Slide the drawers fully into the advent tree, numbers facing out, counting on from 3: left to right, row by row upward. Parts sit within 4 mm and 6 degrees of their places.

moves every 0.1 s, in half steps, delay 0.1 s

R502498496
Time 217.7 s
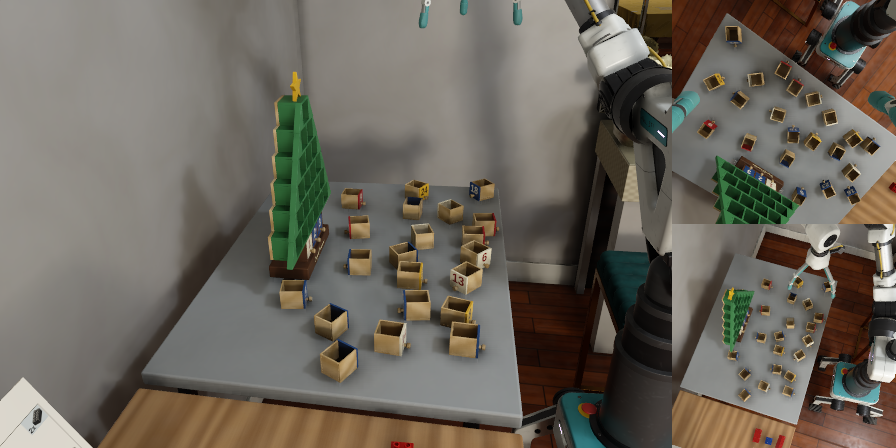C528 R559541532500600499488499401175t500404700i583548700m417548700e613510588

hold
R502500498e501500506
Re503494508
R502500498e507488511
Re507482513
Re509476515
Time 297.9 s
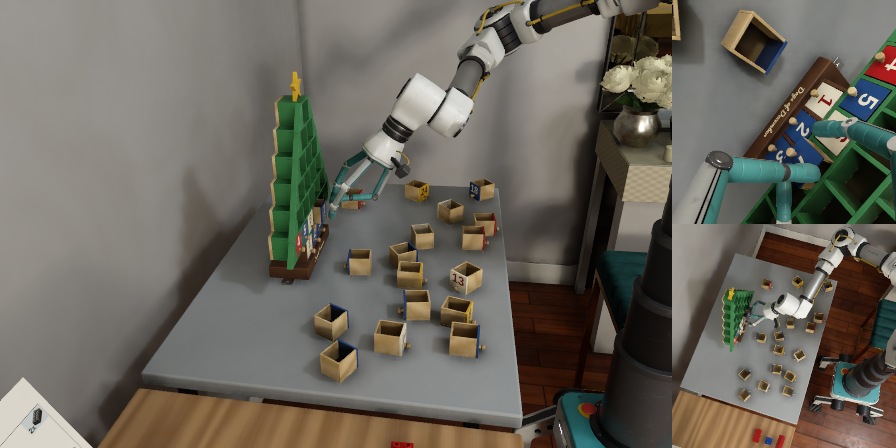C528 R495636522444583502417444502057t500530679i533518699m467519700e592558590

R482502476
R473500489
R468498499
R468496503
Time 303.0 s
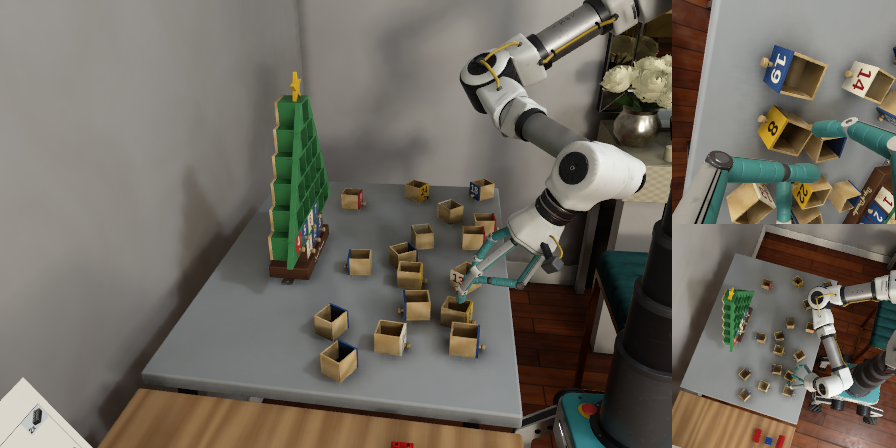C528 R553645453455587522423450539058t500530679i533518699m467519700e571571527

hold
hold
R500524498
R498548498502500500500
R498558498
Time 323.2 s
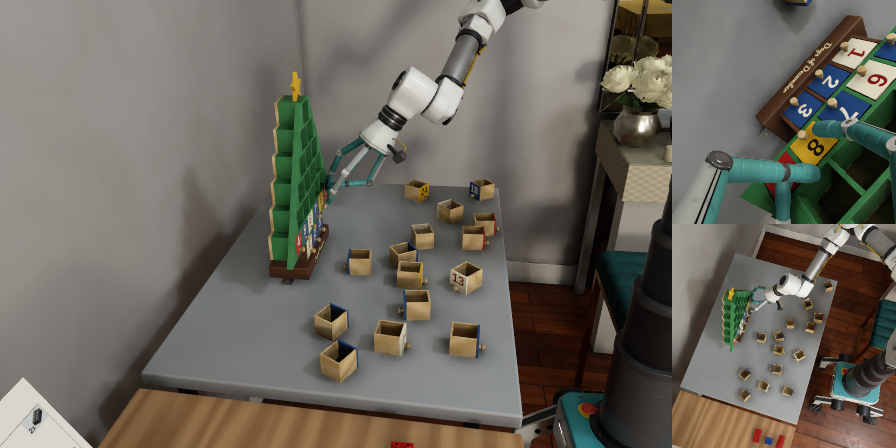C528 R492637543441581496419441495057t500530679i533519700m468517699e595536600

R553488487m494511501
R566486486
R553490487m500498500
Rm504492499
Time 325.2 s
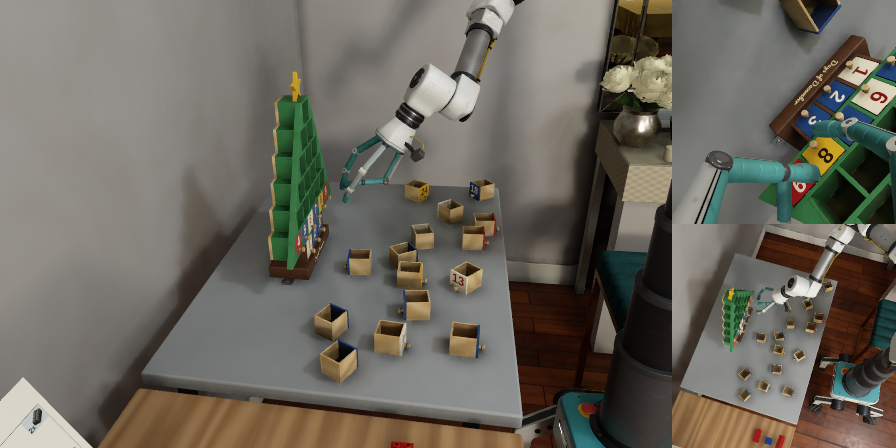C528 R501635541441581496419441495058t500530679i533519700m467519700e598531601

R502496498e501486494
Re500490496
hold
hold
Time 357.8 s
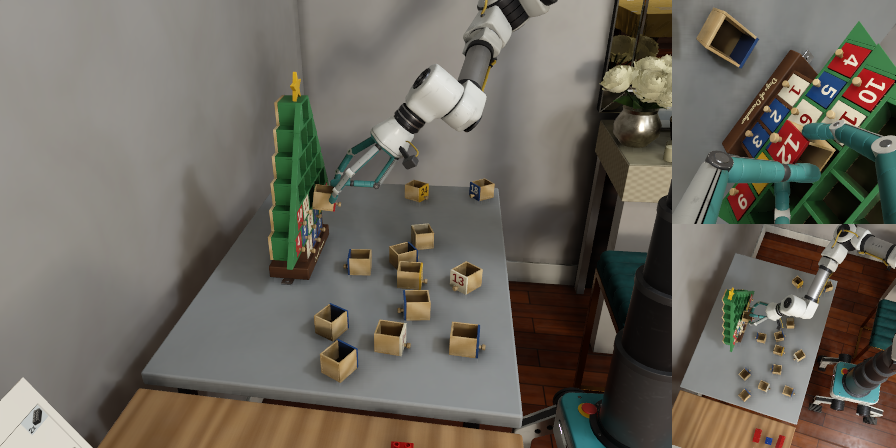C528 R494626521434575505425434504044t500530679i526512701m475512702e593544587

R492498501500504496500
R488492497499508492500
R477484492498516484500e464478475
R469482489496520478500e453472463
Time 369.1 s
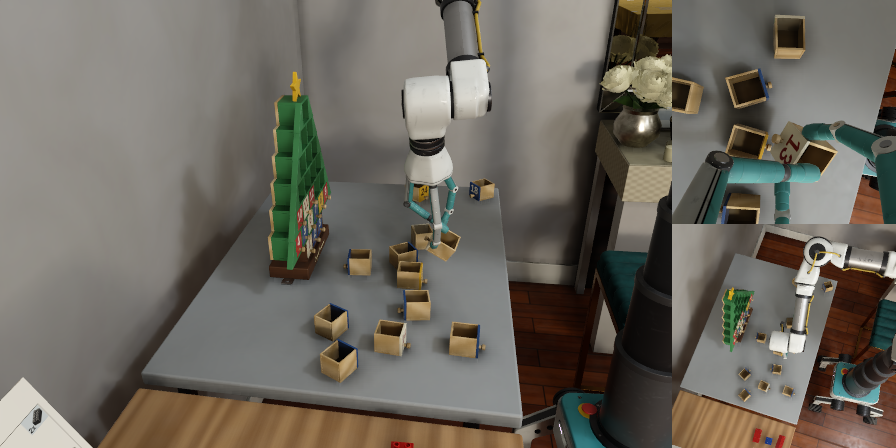C528 R537634493508597524588504452044t500530679i525512701m475512702e561510543

R468472545494590548500
R468472545490590547500e530510591
R465474547486592547500e535526596
R465476547482592546500e536532588
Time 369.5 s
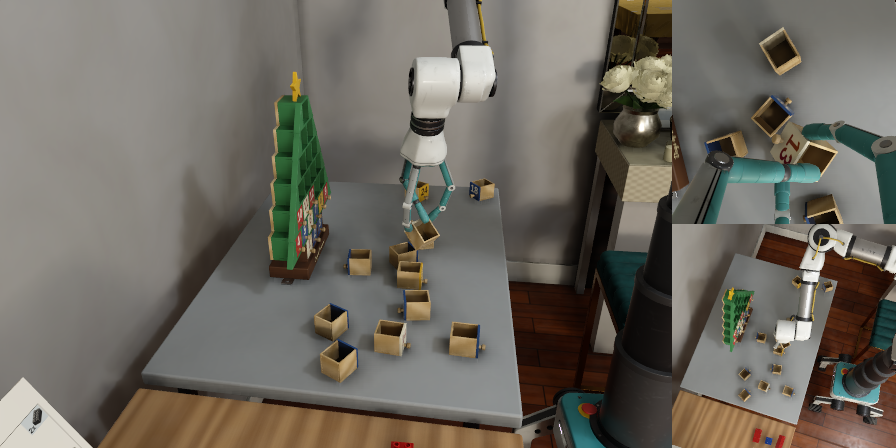C528 R531629500493598520549521415044t500530679i525512701m475512702e564507555

R463480549480590544500
R461478547476590544500
R461480547472588544500
R464482545468588543500
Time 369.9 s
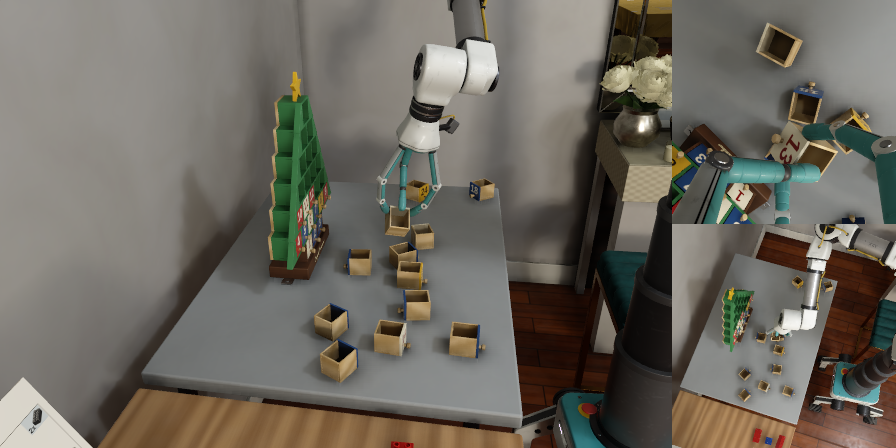C528 R522626510475596516489513402044t500530679i525512701m475512702e572514573

R461484547464586541500
R461486547460586540500e556548568
R459488546456584538500e558548564
R459490546454584538500e561554558
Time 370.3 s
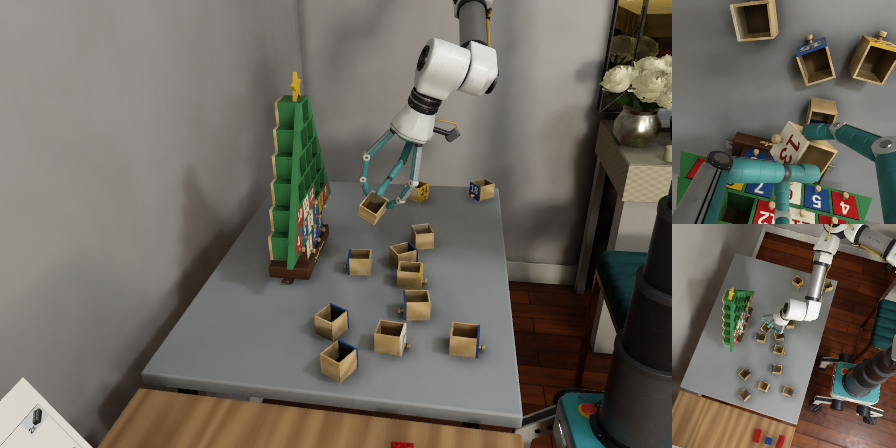C528 R515624516462592512448489415044t500530679i525512701m475512702e578519582

R457492546450582537500e563556554
R458496544448580537500
R456498544444578537500
R456502540442574535500
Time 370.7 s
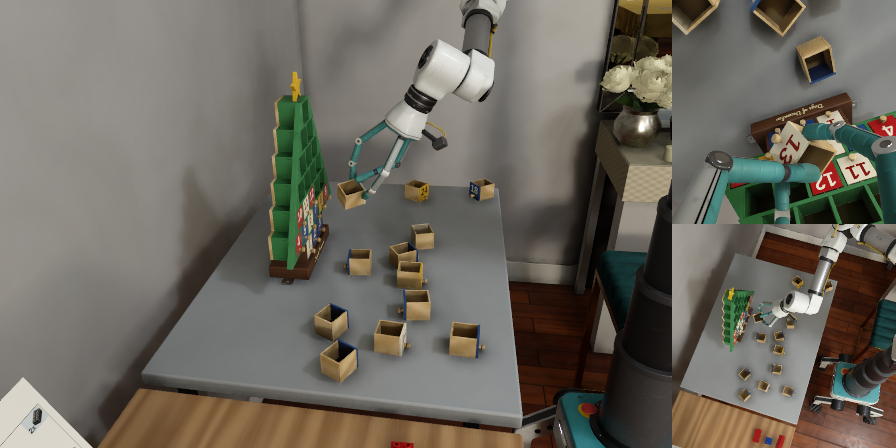C528 R507622524448585508422457455044t500530679i525512701m475512701e588528590

R461504534449564529500
R470506523458550524500
R481504512472530515500
R491502505485516509500
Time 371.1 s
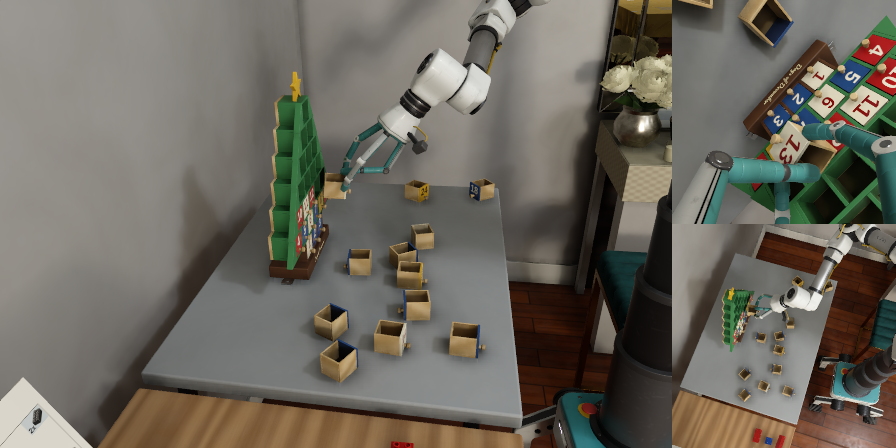C528 R500623529438578506422438499044t500530679i525512701m475512701e596538594

hold
hold
R502498496500500502500
hold
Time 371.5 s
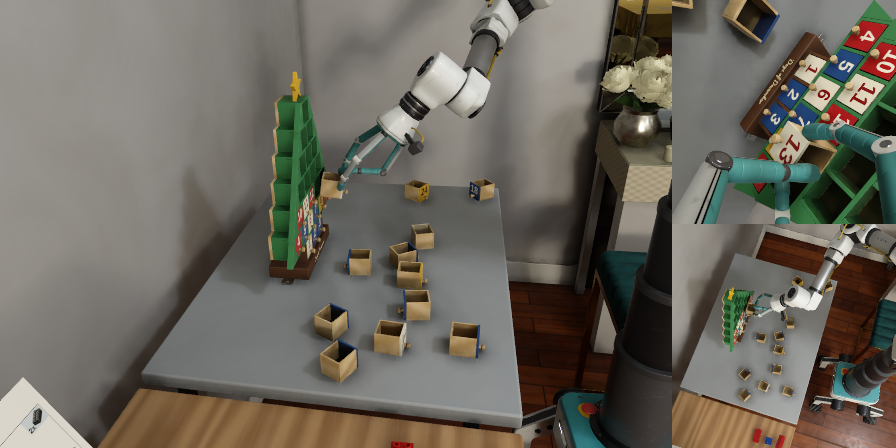C528 R499623530436577505423436505044t500530679i525512701m475512701e598541594

hold
hold
R495504506498500500500e500492504
R491512513496500498500
R489514515
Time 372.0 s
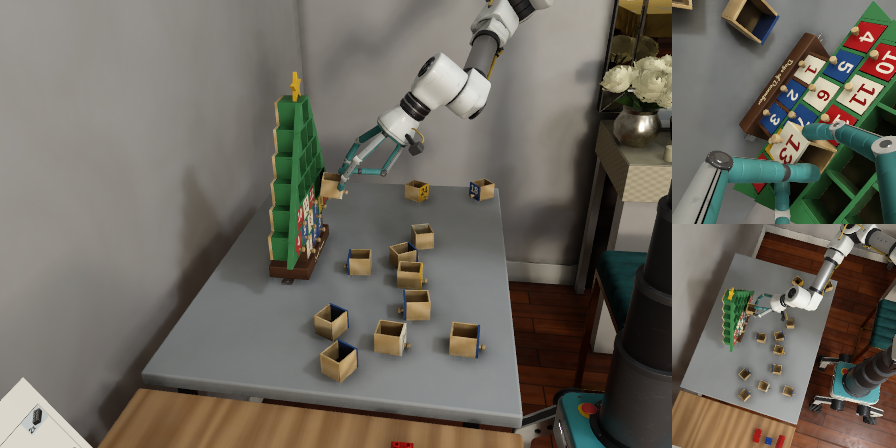C528 R499623530436576505424435505044t500530679i525512701m475512701e599541595

R491512511
R495508506
R498504504
R494498501500504496500
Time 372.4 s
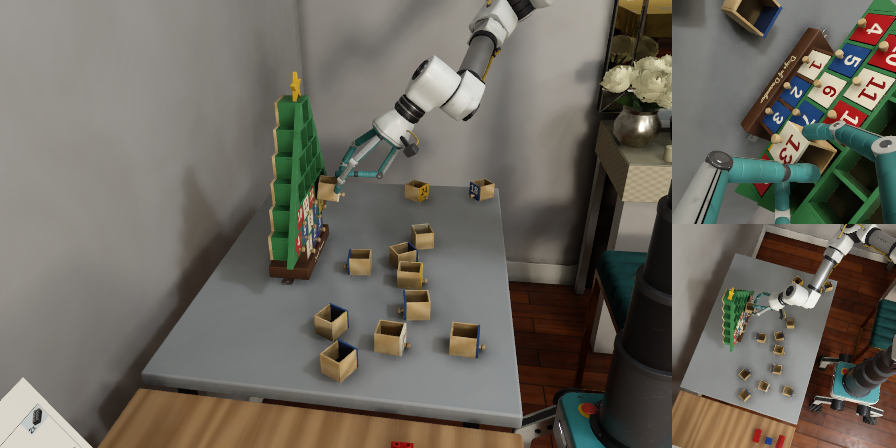C528 R497626532436577503423436506044t500530679i525512701m475512701e599540595

R486492497499508492500
R475484492498516484500
R469482489496520478500
R463482490496520478500
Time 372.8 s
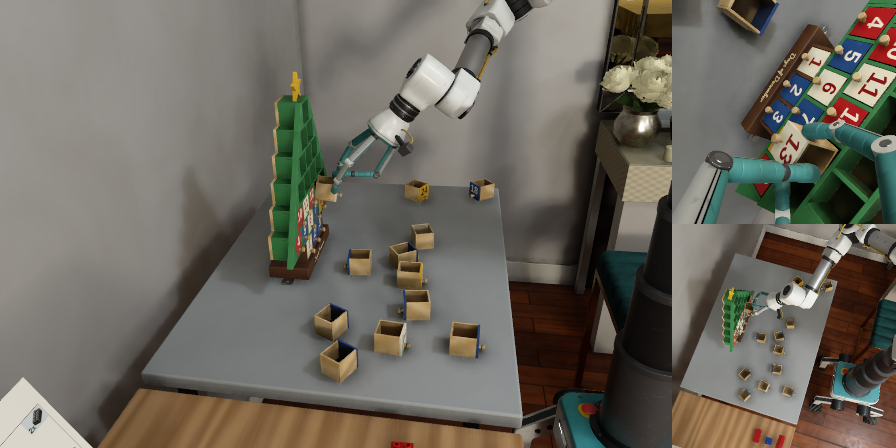C528 R495626532440580505421439509044t500530679i526511701m476512701e596539593

R460484494496516484500
R472488497499510490500
R486492497
hold
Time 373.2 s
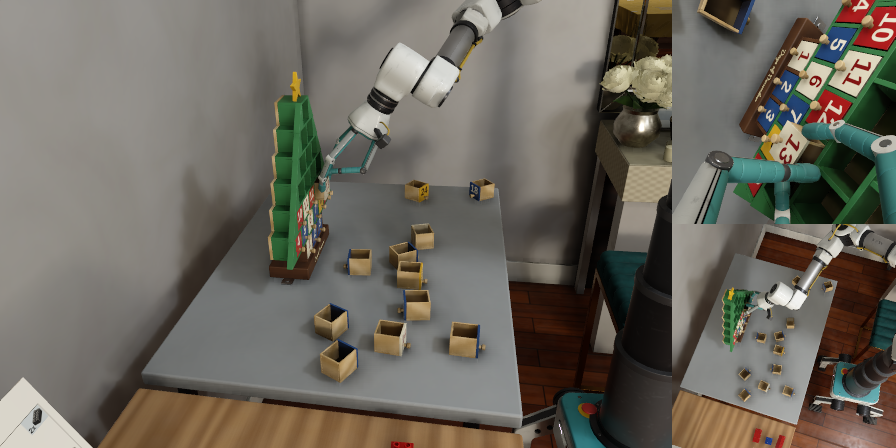C528 R489624532449586509416448519044t500530679i526512701m475512701e589537587

R500496496500500500500
hold
hold
Ri508505500m492505500
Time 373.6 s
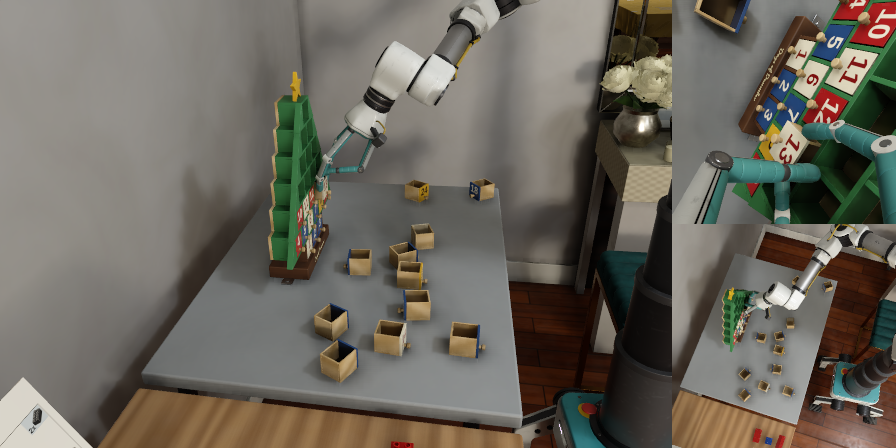C528 R489624532450586509416449519044t500530679i526512701m475512701e588536587

R502498498
Ri509504500m491505500
Ri505503499m495503499
Ri501502499m499502499
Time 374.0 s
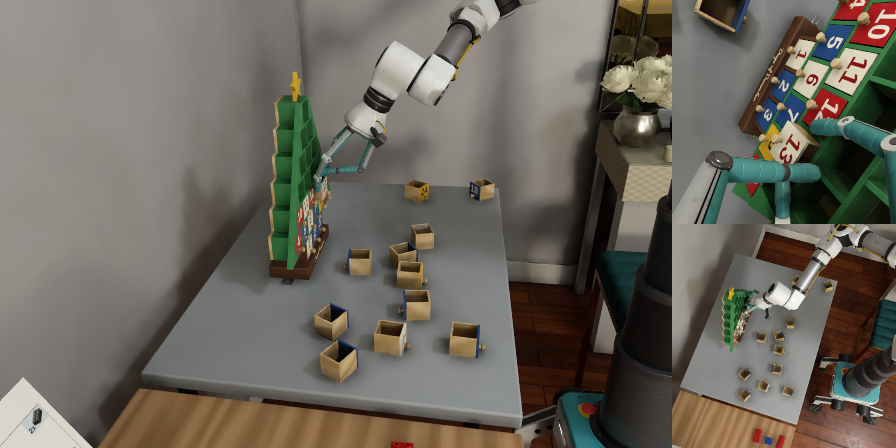C528 R489624532450586509416449519058t500530679i534517701m467518701e588536587

Ri498502499m501501499
Ri498501499
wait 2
R525500494504488504500
R547504490505478507500m500500499e531498533
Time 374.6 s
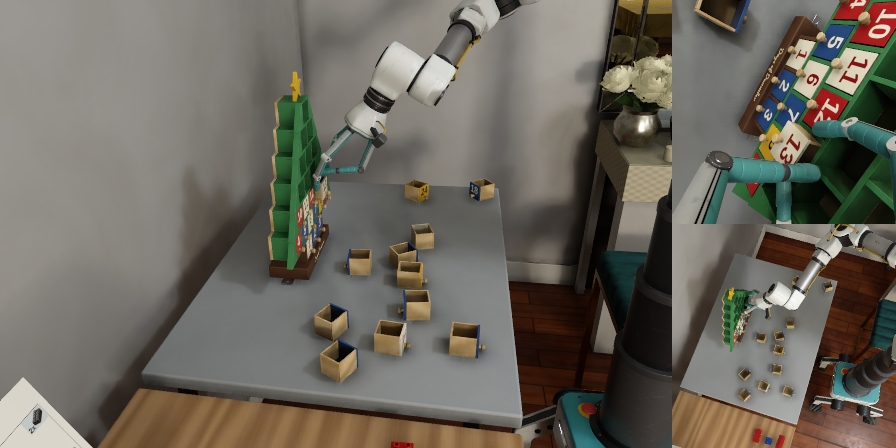C528 R489624532450586509416449519058t500530679i533519700m467519700e588536587

R554506479505466511500e539502538
R541504470503462512500e535500533
R519506464501466510500
R499504464501472508500
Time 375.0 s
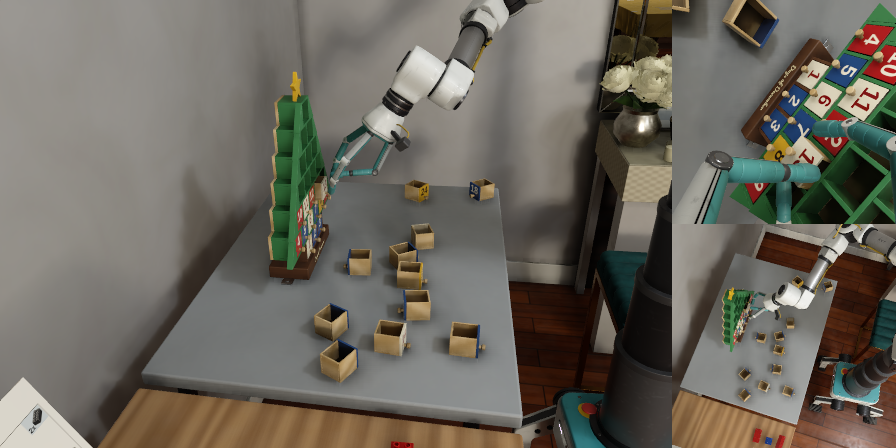C528 R495625528444583502417444502058t500530679i533519700m467519699e593537592

R486502475
R477500488500492504500
R472498497
R470498503
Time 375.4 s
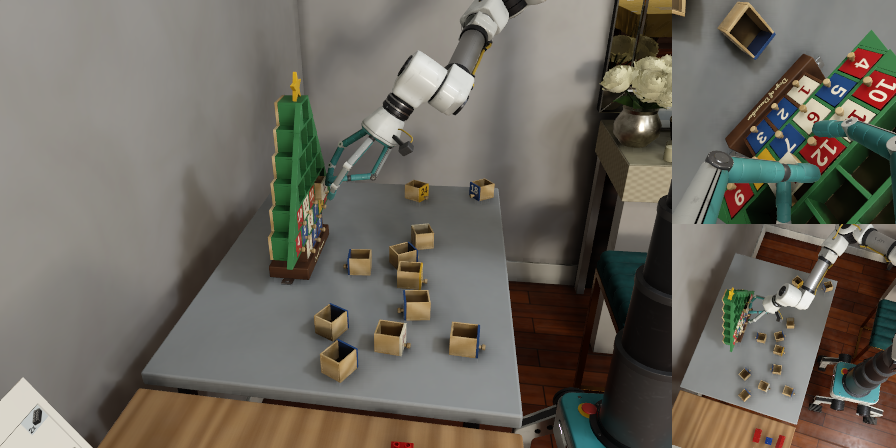C528 R493625524441581496419441494058t500530679i533519700m467519699e593537591

R476496502
R484496502
R492496499
hold
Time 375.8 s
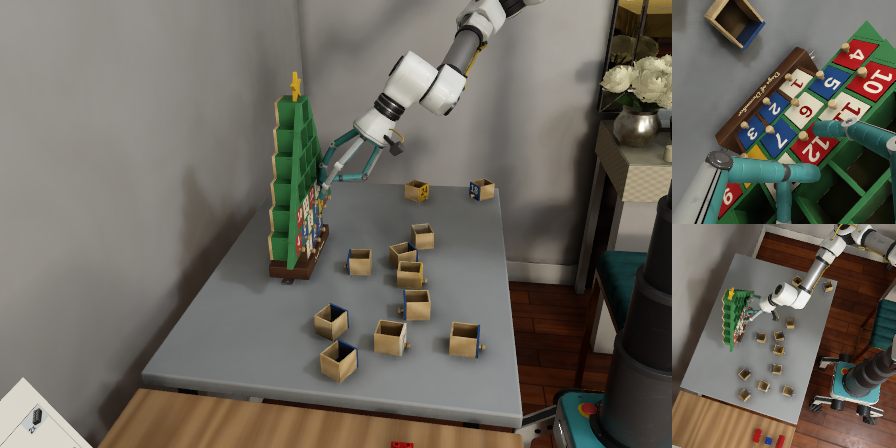C528 R489625525441581496419441494057t500530679i533519700m467519699e591537590

Rm500501501
Rm499502501
Rm498504502
Rm497505501
R521496494m496507501
R553490487m496508500e520496522
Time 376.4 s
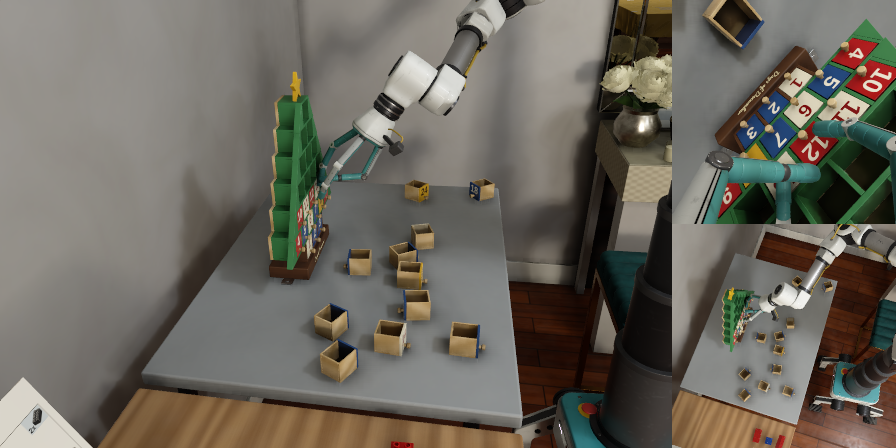C528 R489625525441581496419441495057t500530679i533519700m468518700e591537590

R568488484m496506500
R555490487m501498499
Rm503495499
Rm503495500
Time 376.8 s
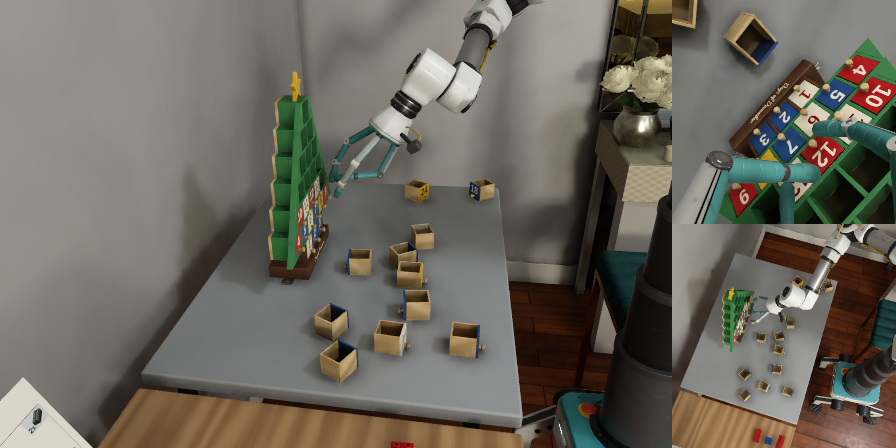C528 R498624523441581496420441494060t500530679i533519700m465523700e594537593

hold
Rm501498500
hold
hold
